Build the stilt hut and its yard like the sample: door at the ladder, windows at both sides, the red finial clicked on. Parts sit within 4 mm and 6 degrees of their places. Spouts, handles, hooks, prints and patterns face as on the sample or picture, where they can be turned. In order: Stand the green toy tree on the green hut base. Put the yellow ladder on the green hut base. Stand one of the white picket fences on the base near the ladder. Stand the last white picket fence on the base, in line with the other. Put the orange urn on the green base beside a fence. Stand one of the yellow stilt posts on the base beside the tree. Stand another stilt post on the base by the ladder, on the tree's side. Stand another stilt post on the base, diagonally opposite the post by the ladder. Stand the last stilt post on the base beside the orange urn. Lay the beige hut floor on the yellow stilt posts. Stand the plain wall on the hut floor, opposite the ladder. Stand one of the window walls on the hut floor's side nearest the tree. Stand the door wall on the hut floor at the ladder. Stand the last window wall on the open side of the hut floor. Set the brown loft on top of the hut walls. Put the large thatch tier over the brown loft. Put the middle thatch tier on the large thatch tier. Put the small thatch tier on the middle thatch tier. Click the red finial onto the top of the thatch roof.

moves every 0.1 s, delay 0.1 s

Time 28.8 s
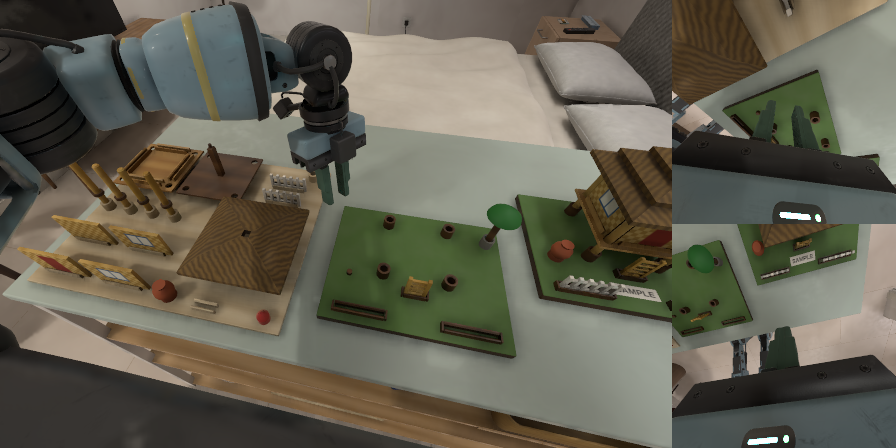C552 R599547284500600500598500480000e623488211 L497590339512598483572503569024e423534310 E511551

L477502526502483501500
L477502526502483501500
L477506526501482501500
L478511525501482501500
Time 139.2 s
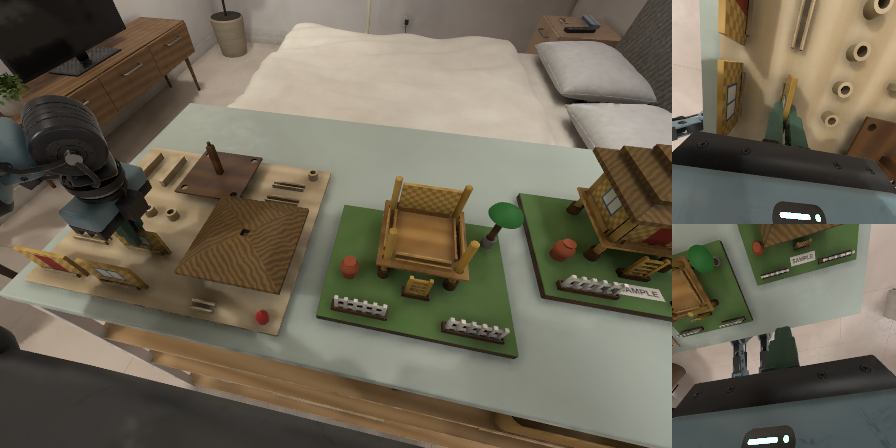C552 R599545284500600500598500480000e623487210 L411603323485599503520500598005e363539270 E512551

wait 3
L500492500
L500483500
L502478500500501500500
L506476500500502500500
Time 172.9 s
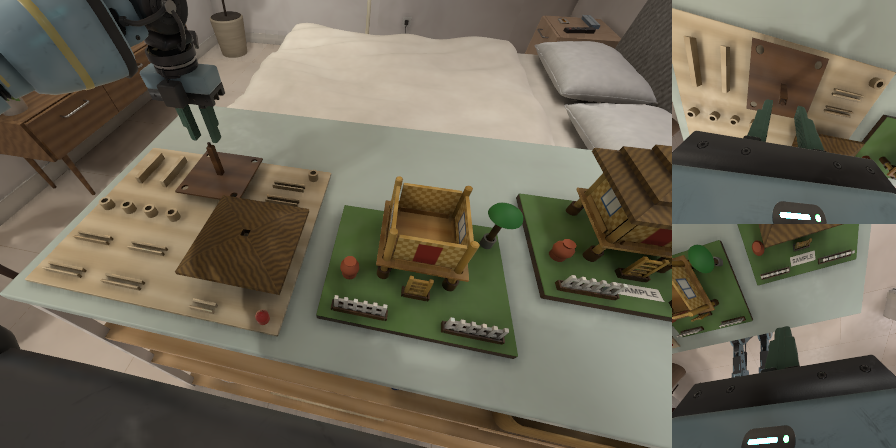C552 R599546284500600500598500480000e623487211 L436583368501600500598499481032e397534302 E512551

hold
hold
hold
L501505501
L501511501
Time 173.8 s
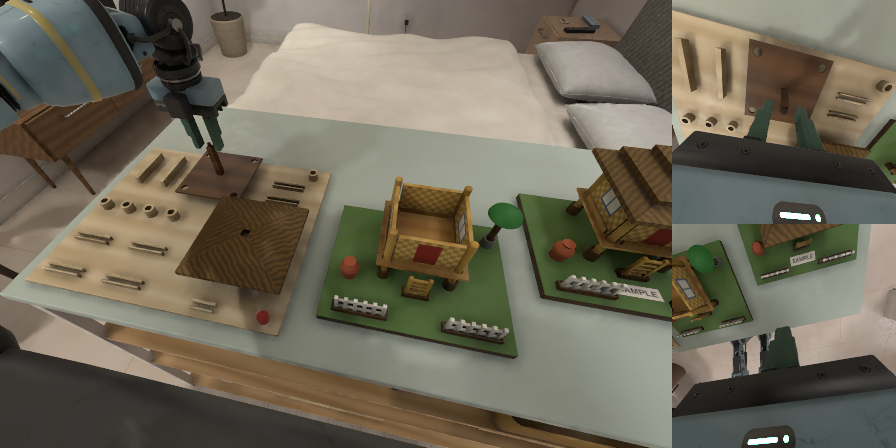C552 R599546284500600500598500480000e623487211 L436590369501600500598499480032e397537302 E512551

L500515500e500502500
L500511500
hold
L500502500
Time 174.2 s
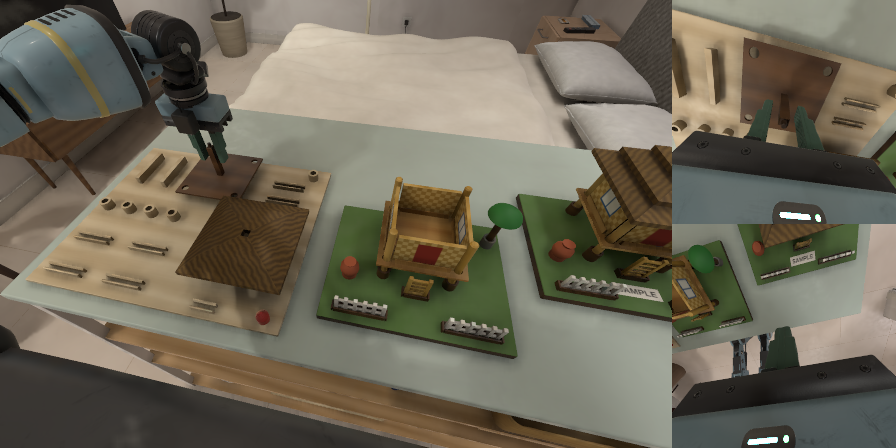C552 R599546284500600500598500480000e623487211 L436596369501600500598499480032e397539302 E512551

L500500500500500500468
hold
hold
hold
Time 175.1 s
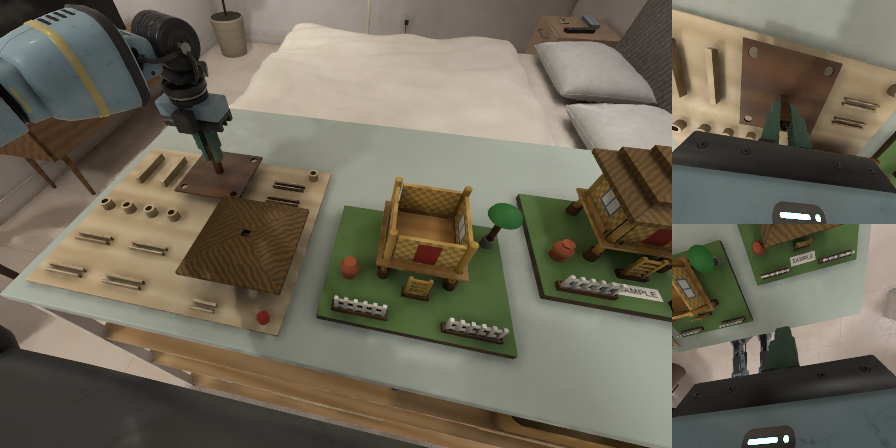C552 R599546284500600500598500480000e623487211 L436594369501600500598499480011e397538302 E512551

L502475499
L507475497
L513476494
L525481488
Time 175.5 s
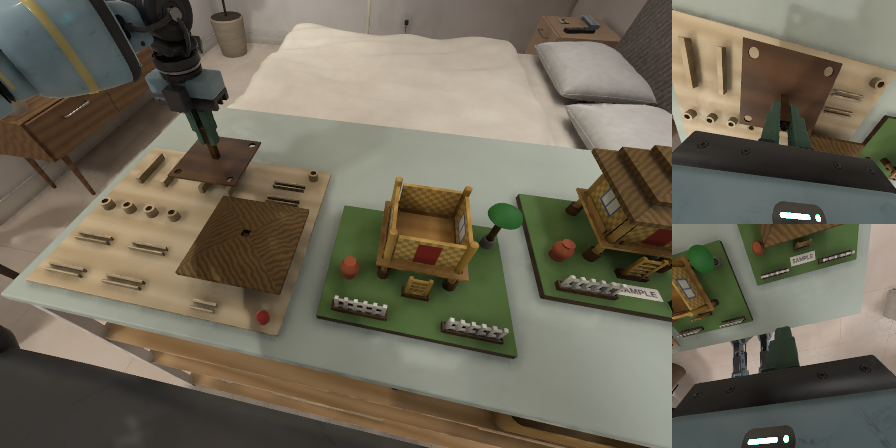C552 R599546284500600500598500480000e623487211 L439582368501600500598499480011e398533302 E512551

L536485482
L543487479
L546487478
L546488478
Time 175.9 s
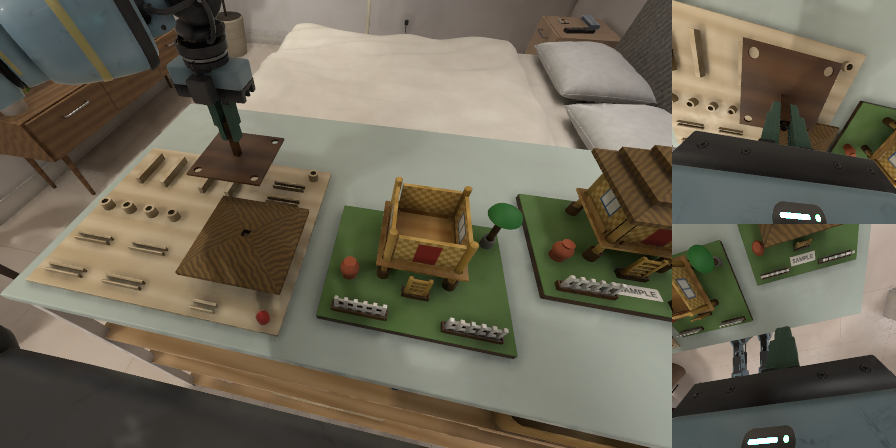C552 R599546284500600500598500480000e623487211 L454577360500600500598500480011e401531304 E512551

L546488478e521491507
L546488477e524489507
L546487477
L546487477
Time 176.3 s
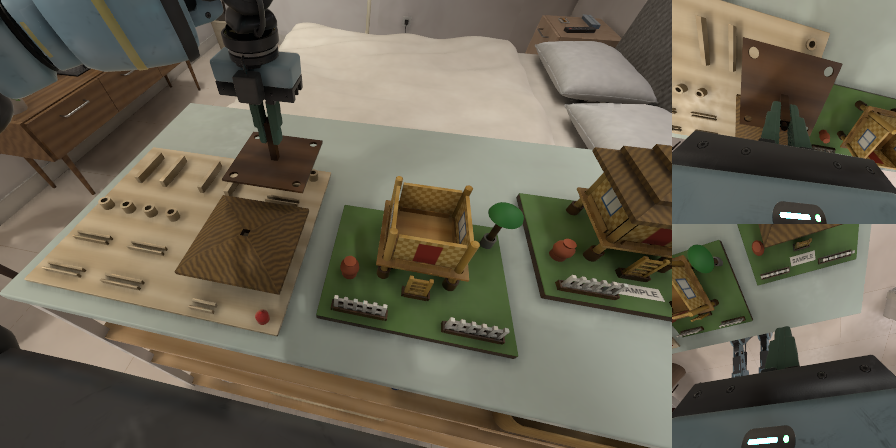C552 R599546284500600500598500480000e623487211 L477570349500600500598500480011e413526307 E511551

L546489477
L546488478
L546489478
L547491477
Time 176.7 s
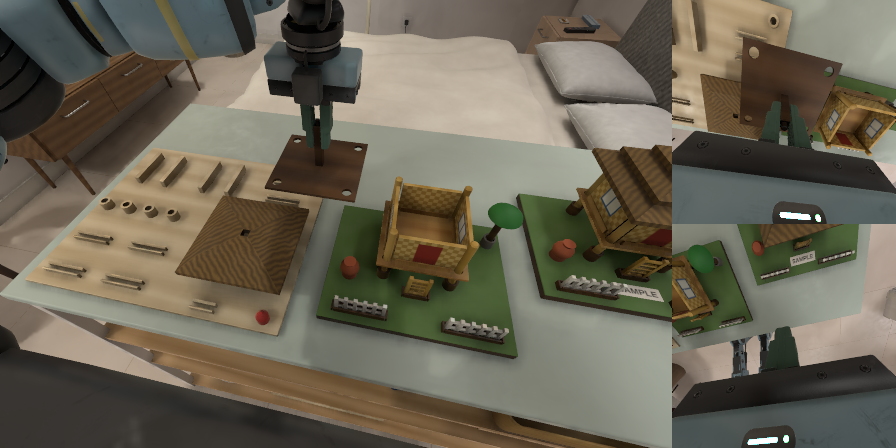C552 R599546284500600500598500480000e623487211 L497565339500600500598500480011e428523309 E512551

L547494477e538490499
L547497477
L547499477
L545502478
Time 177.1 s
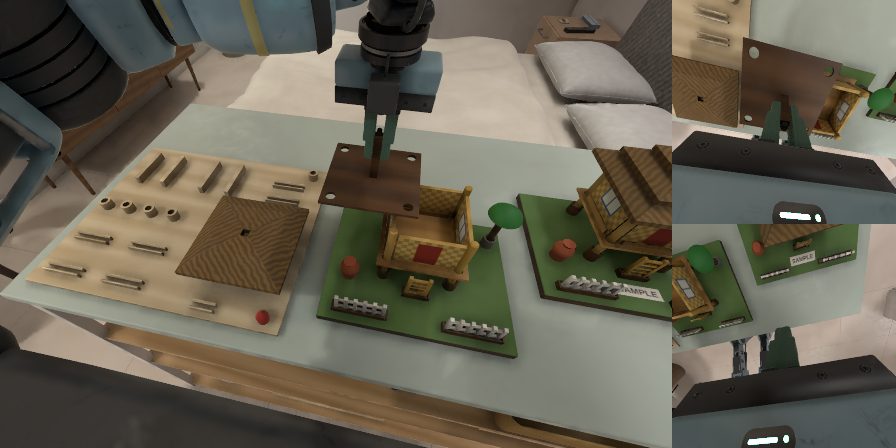C552 R599546284500600500598500480000e623487211 L518563329500600500598500480011e445520308 E511551

L542504480
L533506484
L524506488
L515504493
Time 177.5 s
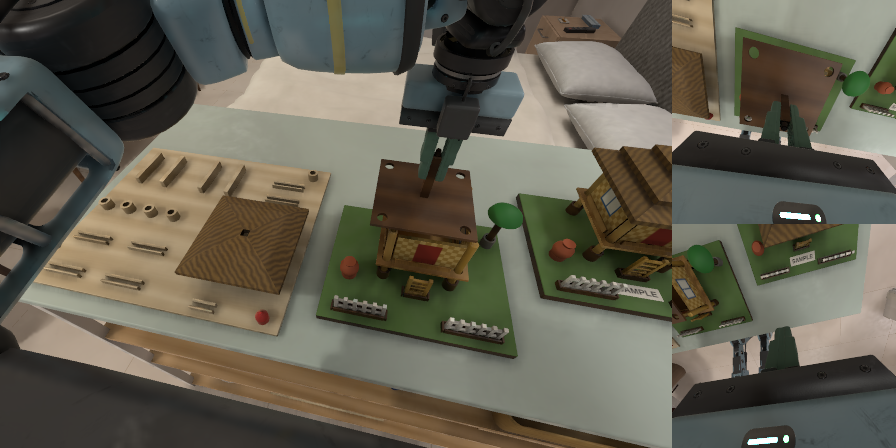C552 R599546284500600500598500480000e622487211 L532565322500600500598500480011e457521306 E511551

L508502496
hold
hold
hold
hold
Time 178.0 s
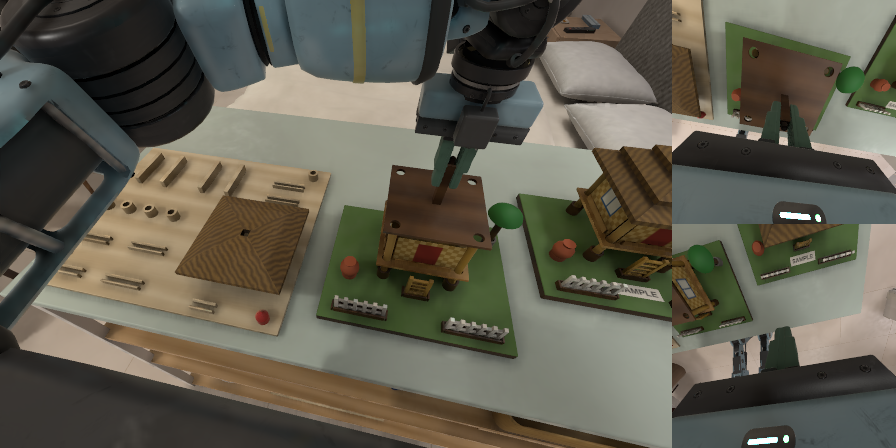C552 R599546284500600500598500480000e623487211 L535566321500600500598500480011e461521305 E512551

hold
L500501500500499500500
L500503499
L500504499
L500504499
L500505500
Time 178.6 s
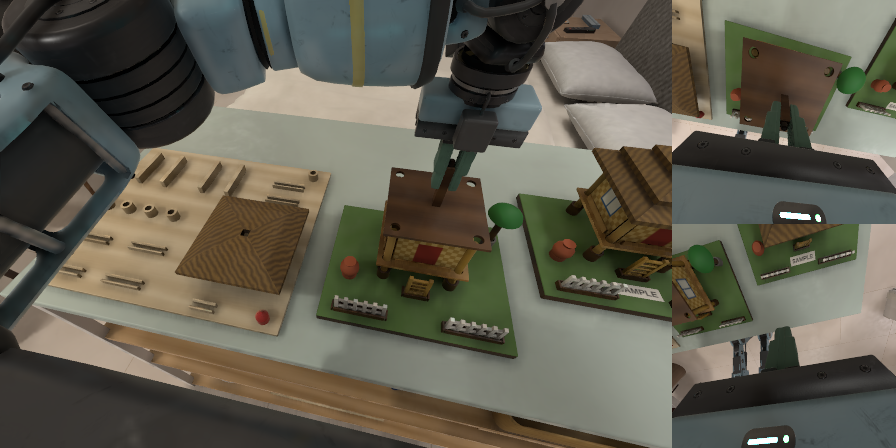C552 R599546284500600500598500480000e623487211 L535568320500600500598500481011e461522305 E512551

L500505500
L500505500
L500505500
L500505500
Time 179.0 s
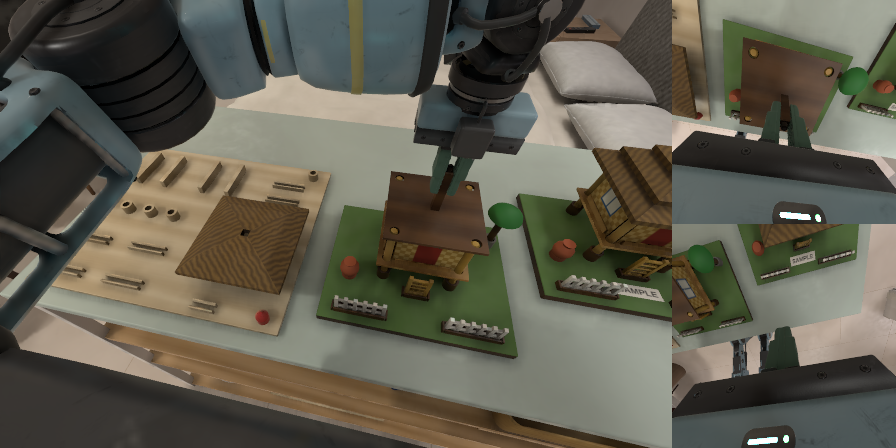C552 R599546284500600500598500480000e623487211 L535570320500600500598500480011e460523305 E512551

L500505500
hold
L500500500
hold
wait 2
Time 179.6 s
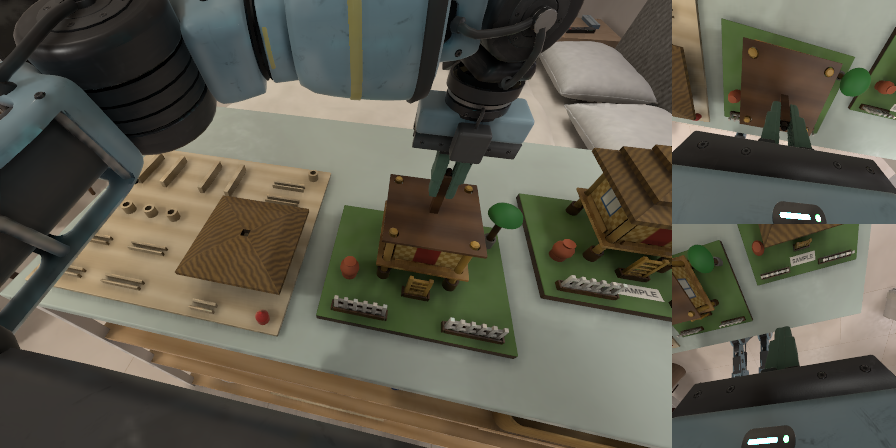C552 R599546284500600500598500480000e623487211 L535571320500600500598500481011e460524306 E512551

hold
hold
L500500500500500500517
hold
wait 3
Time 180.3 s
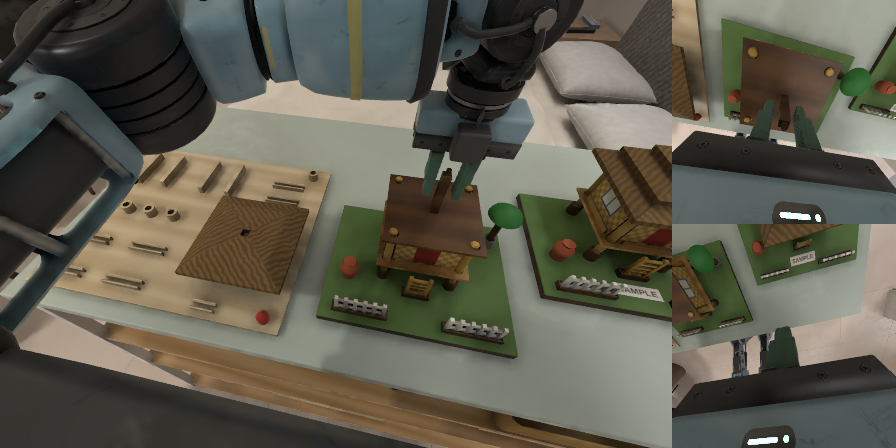C552 R599546284500600500598500480000e623487211 L535571320500600500598500480028e460524306 E512551

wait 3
R500495500
R500490500
hold
R500498500
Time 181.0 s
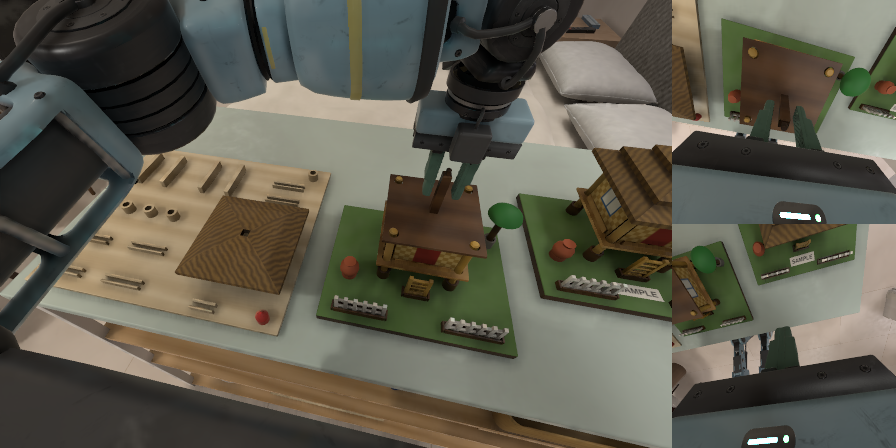C552 R599543284500600500598500480000e622486210 L535571320500600500598500481028e460523306 E511551

R500500500
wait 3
R501499499501501500500
R503498498501502501500
R505496497501502501500 L500500500
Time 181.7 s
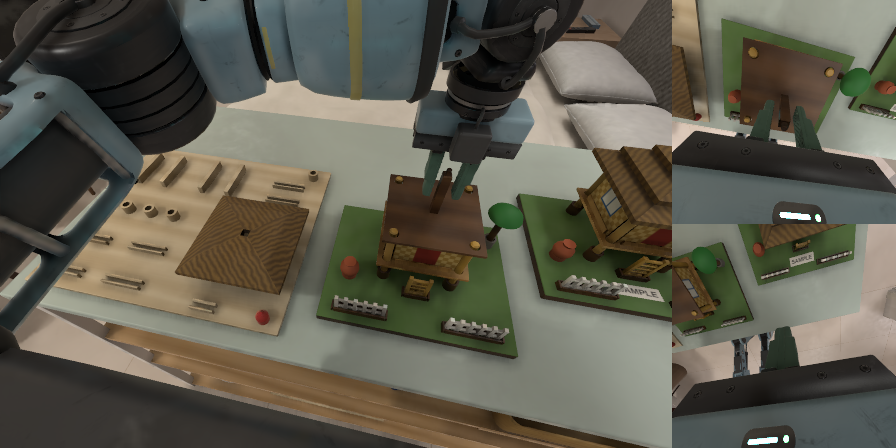C552 R599543283500600501598501479000e622486210 L535571320500600500598500480028e460524306 E512551

R506495497502503502500e502501491
R507495496503504502500e502502488
R508494495503504502500e503504487
R509493493503504503500e504505485
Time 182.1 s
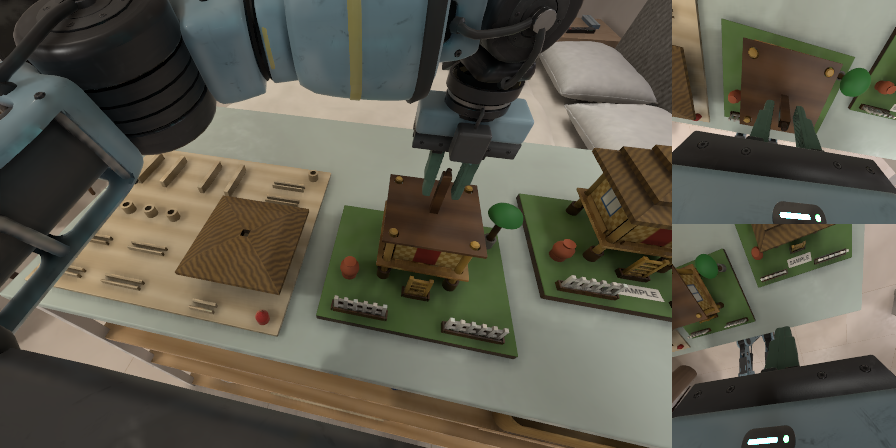C552 R602540282496600505596505473000e624487204 L535571320500600500598500480028e460523306 E512551

R509492493504505504500e505506483
R510493493504506504500e506508482
R510493492505506504500e506509481
R510493491505506505500e506511480
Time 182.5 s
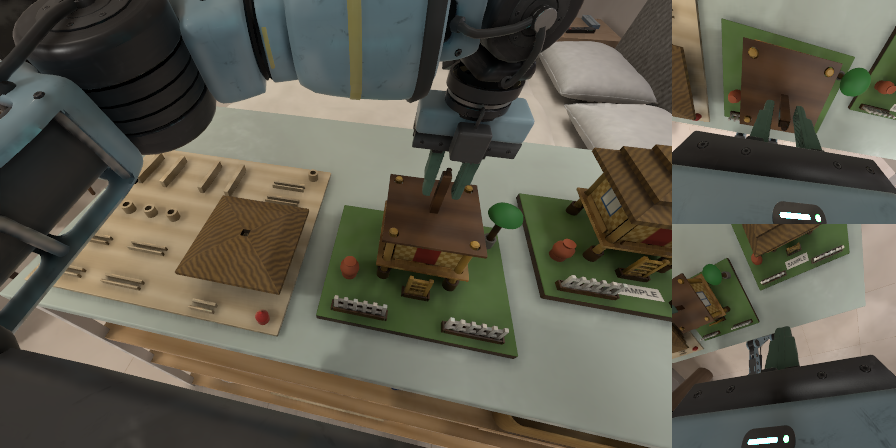C552 R607537278491599512593513466000e626491196 L535571320500600500598500481028e460524306 E512551

R510494491505506506500e506513480
R509494491505506507500e507515481
R508494492506506508500e507517481
R507495492506505508500e507519482
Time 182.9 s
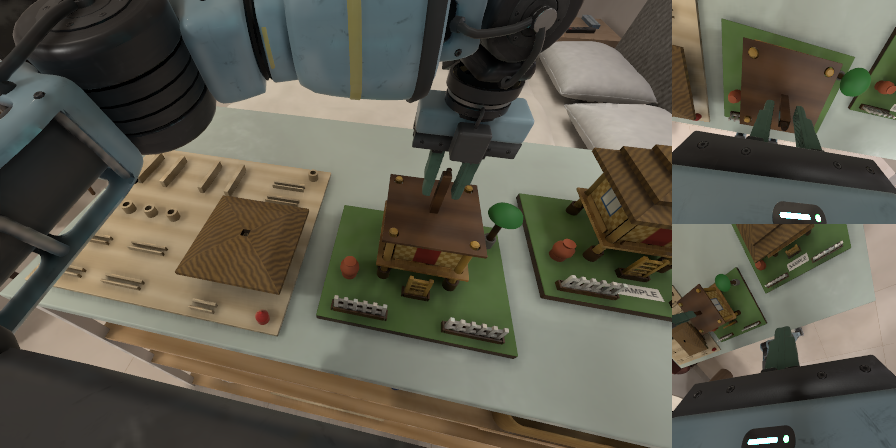C552 R610534275483596520588524460000e628496190 L535571320500600500598500480028e460524306 E511551

R505495492506504508500e508521484
R504495494506504509500e508523486
R503497495506503510500e508524488
R501498497506502510500e508525490
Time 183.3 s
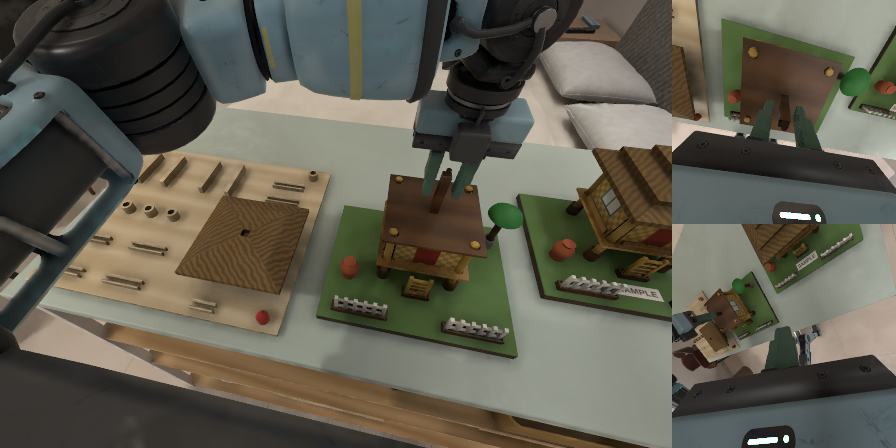C552 R613532272472591531581539457000e632505183 L535571320500600500598500480028e460523306 E512551

R498497498506502510500
R495497500506501510500e508527498
R494496501506499510500e508527501
R492495503505498509500e507524503
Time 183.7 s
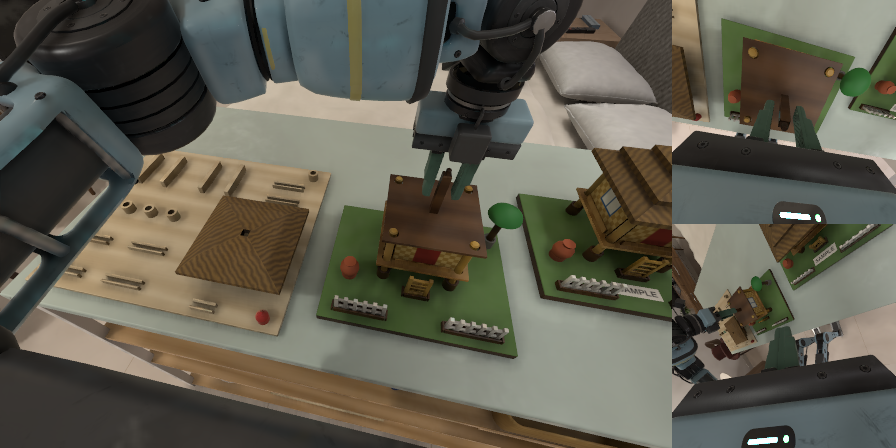C552 R611531271457581540572557462000e636520180 L535571320500600500598500480028e460524306 E512551

R490494504505498509500e507524507
R487494505505496509500e507524509
R485493506505495508500e507522514
R484497508502495507500e507520519
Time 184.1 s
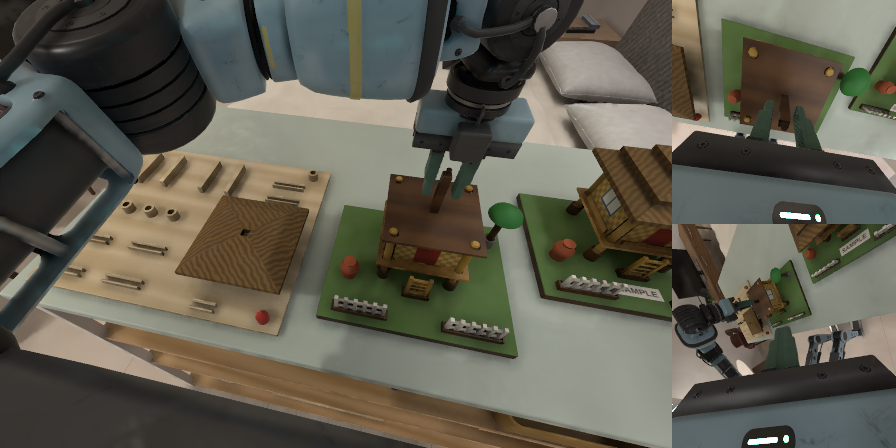C552 R606528273445571544566569470000e639530184 L535571320500600500598500480028e460523306 E512551

R483506510498494505500e506519525
R481515511494492502500e506519532
R479518512492492499500
R477517513492492497500e503514542
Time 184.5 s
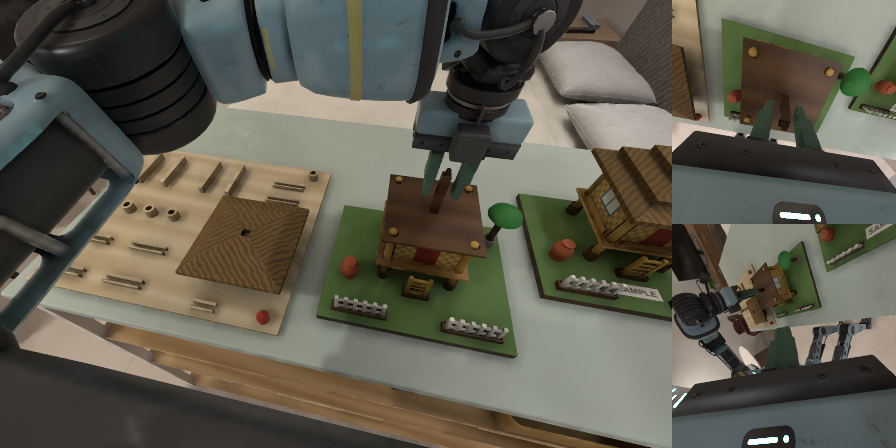C552 R598533278438572532566570472000e642539199 L535571321500600500598500481028e460524306 E511551

R475514512492492495500
R476510511493492492500e498495537
R477510510493492491500e497485531
R478507508494493490500e495485531
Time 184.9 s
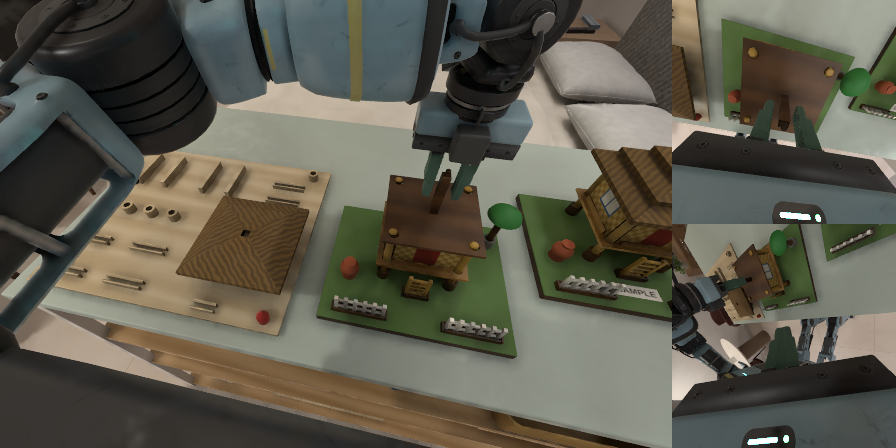C552 R588538282442580518575560473000e641540212 L535571321500600500598500481028e460524306 E511551

R479506507494494488500e494486532
R481503507495494487500e493483531
R483502506496495487500e490483528 Le500500501
R486502505497497487500e490482523
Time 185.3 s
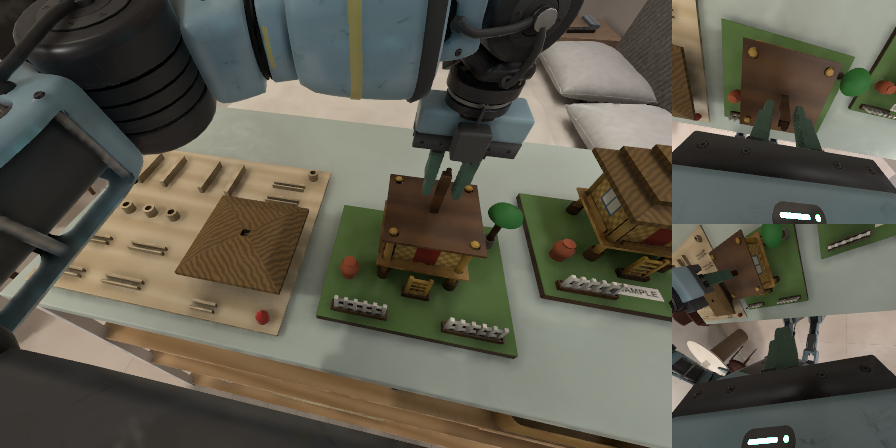C552 R579539285457590506587543477000e638533225 L535571320500600500598500481028e460524306 E511551

R488501504497497487500e489481522
R490499504498498487500e489481519
R492499504499498487500e489481516
R494498502499499488500e490481512
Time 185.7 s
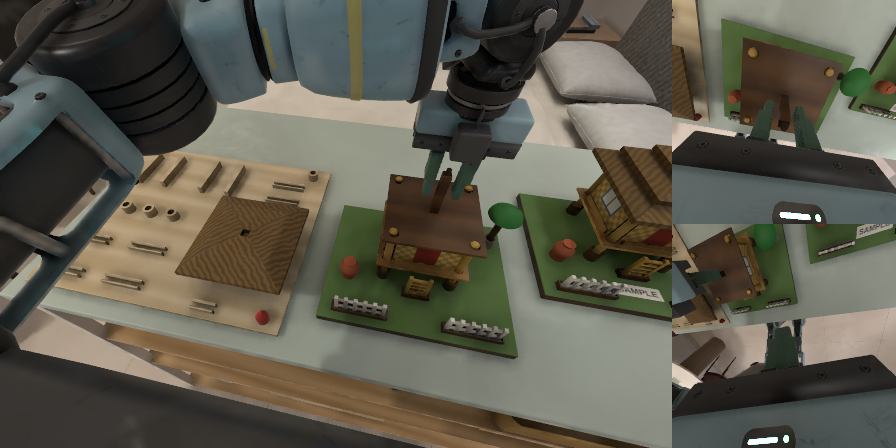C552 R574539287478598501595522479000e633522237 L535571320500600500598500480028e460524306 E512551

R495498502499500489500e491483510
R496498502499500490500e491486510
R497498501500499492500e491488509
R498498501500500493500
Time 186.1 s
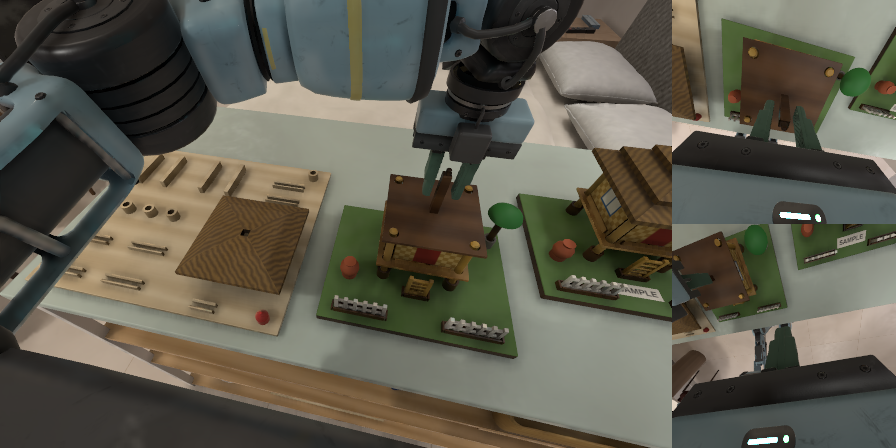C552 R572539288492600500598508479000e629517240 L535571320500600500598500481028e460524306 E511551

R499498501500500494500
R499499501500500496500e496492502
R499499501500500498500
R500499500
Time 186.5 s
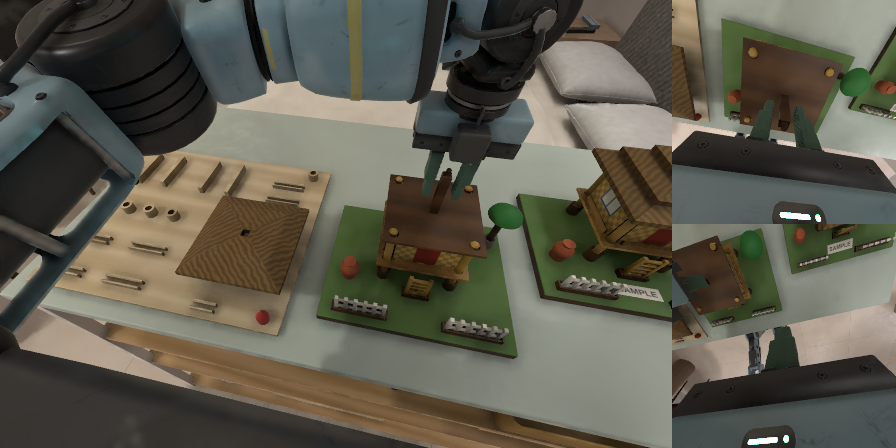C552 R572538289500600500598500479000e627513243 L535571320500600500598500480028e460524306 E511551

hold
hold
hold
R493504502 L500492500
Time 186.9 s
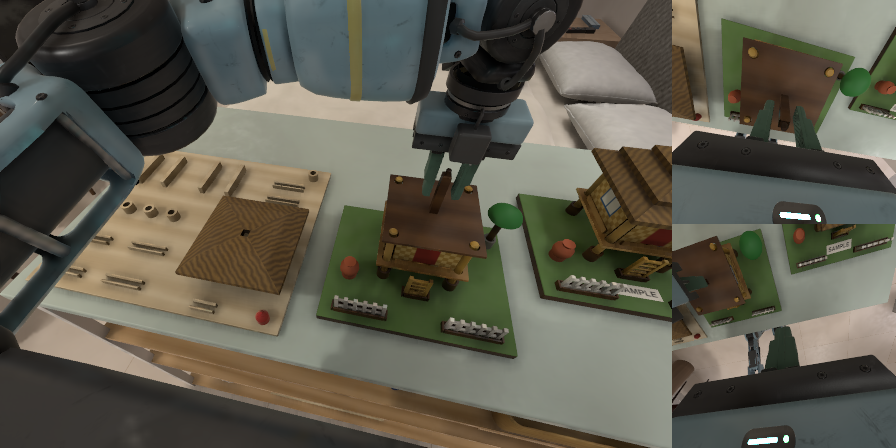C552 R572538289500600500598500479000e627513243 L535571320500600500598500480028e460524306 E511551

R484510505501500501500 L500483500
R473516508501500502500 L500476500
R465520511 L499472500500500501472
R459524514501500502500 L496471501
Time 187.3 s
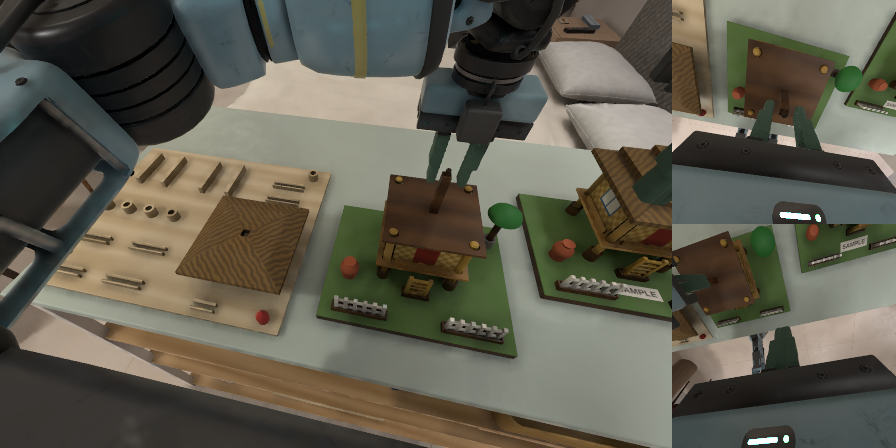C552 R561545292498600500598502479000e622514250 L535561320500600500598500481020e461519304 E511551

R456526515501500503500e480503526 L490476501499500499500
R455527515501500504500e478504526 L476489502499500498500
R454526515501500503500e475507528 L464504502499500498500
R454526515501500503500e474508527 L456514503499500498500
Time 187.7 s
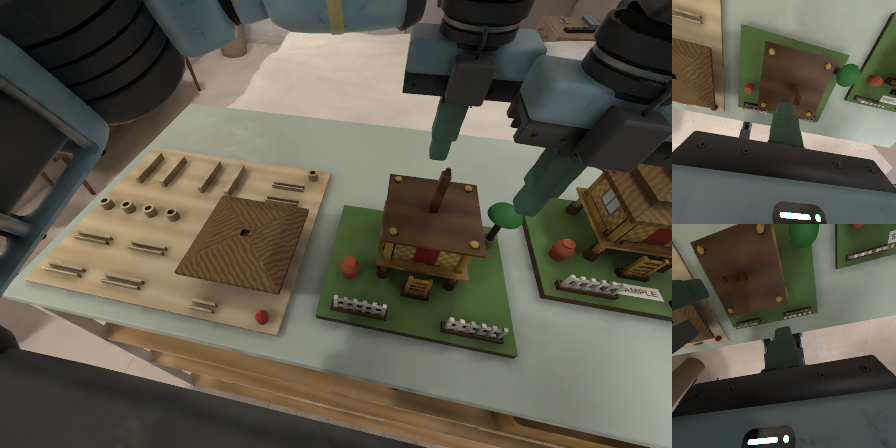C552 R544555298494600501598506479000e615515259 L528555321501600499598499480000e456516305 E511551

R455527515501500503500e471508526 L453519503499500497500
R455527514501500503500e469509525 L452519502500500497500
R455526514501500503500 L453519502499500498500
R456526514502500503500 L453519503499500498500
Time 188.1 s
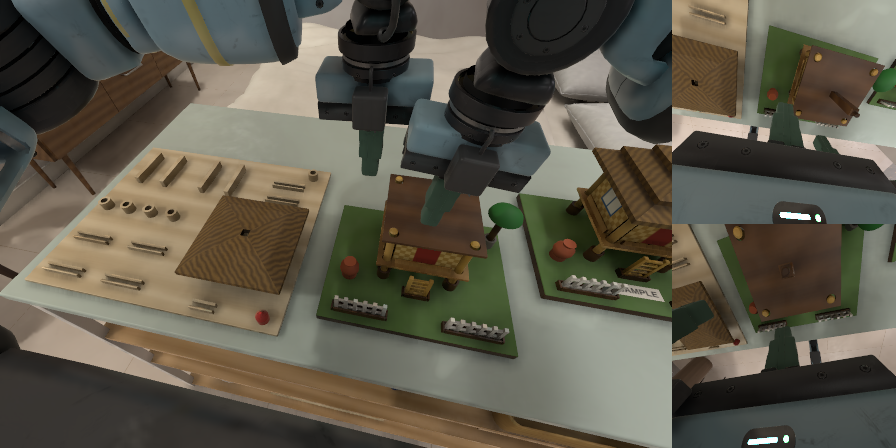C552 R521568305489599502597511479000e598520273 L505564322506600499598494481000e427523309 E511551

R457529514502500503500 L453520503499500498500e450514493
R458530515501501503500 L453519502499501497500e451512490
R461532516500501503500 L454518501
R465534516499502503500e468520513 L453517500500502497500
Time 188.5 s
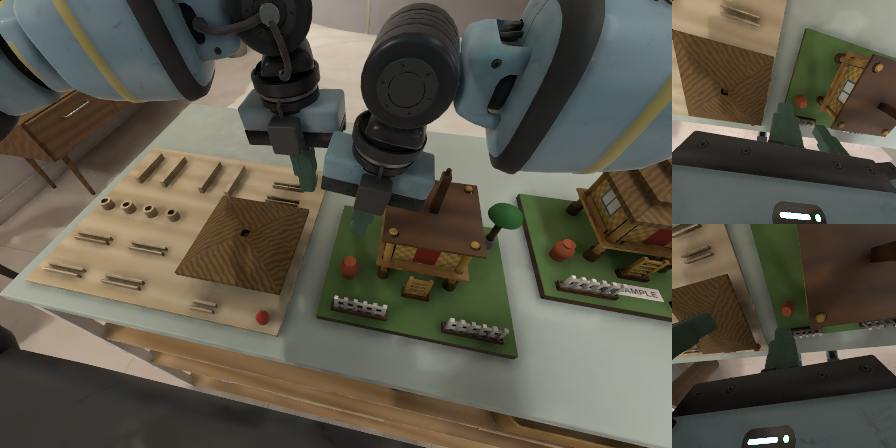C552 R501580309485599505597516483000e583526281 L484574324509600497598491482000e406530306 E512551

R469533516498503503500e470518510 L453515499501502496500
R478529515497504503500 L452515498501503495500
R480521508 L452518502
R487511505 L453519503500502497500
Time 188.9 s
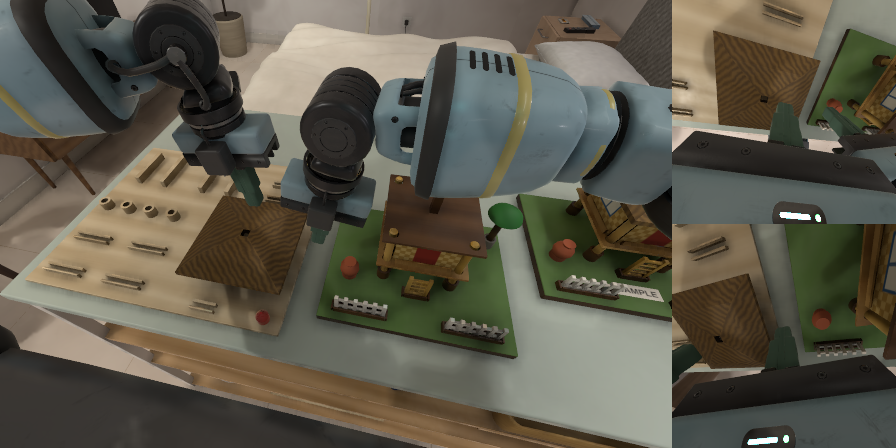C552 R489592315482598505596519480000e571533285 L463582324513599496597486481000e386536295 E512551

R493505502500501501500 L453519503500501497500
R498502500 L454519503500500497500
L458518503500500497500
R500500500 L467514503
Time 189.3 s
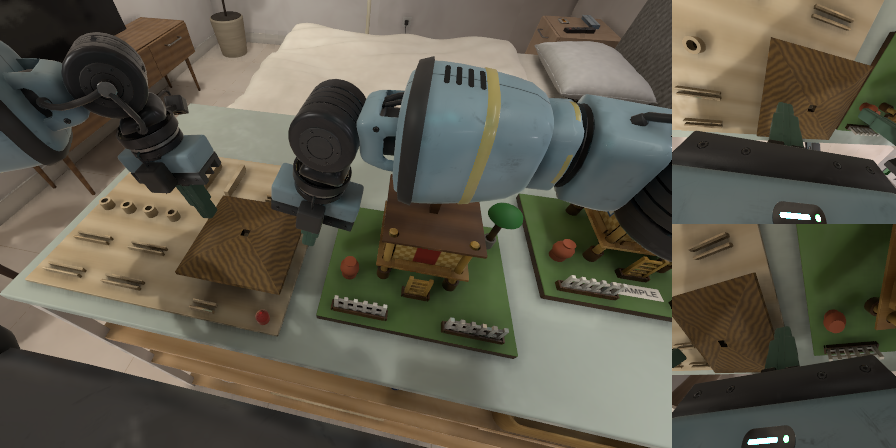C552 R487593315481598505596520480000e570535285 L443590325518598496596481480000e372541282 E512551

L476510502499500499500
L485506501
L492503500
L497501500
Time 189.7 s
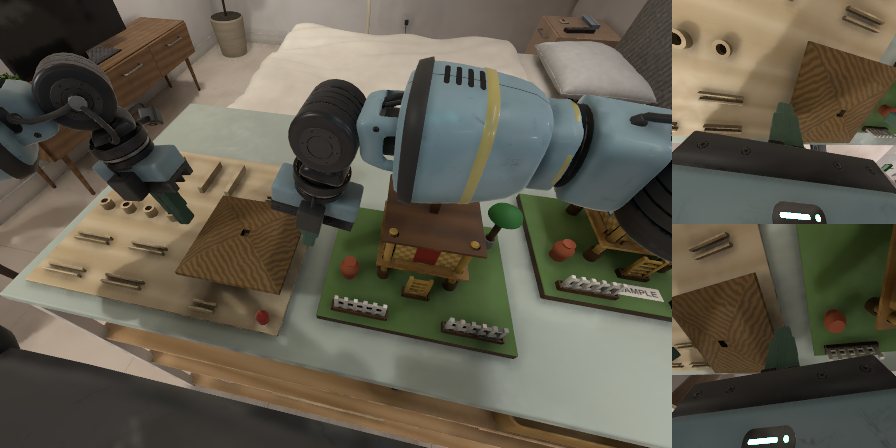C552 R487593315481598505596520480000e570535285 L436593326519598495596480480000e368542278 E512551

hold
hold
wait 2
R497506499499500501500 L501505500
R494512497 L502511500501500500500e501499501
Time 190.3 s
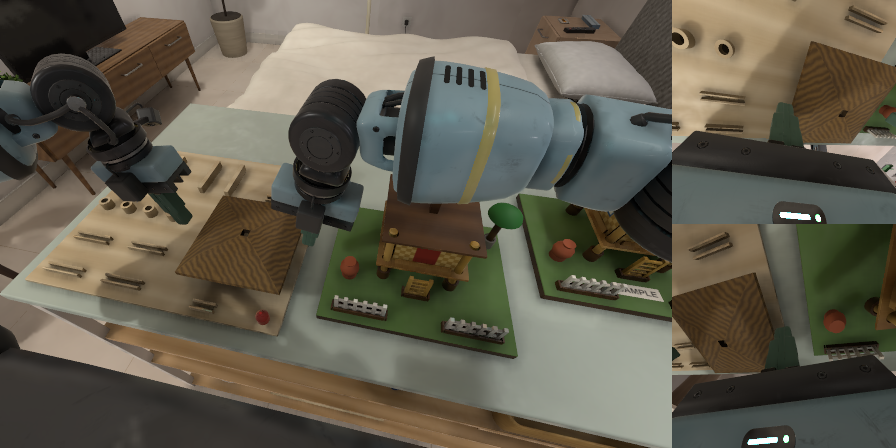C552 R487593315481598505596520479000e570535285 L436593326519598496596480481000e368542277 E512551

R493513497499499501500 L503514500
R493509499 L503513500
R494506500 L505510500500501499500
R494503501 L505506499
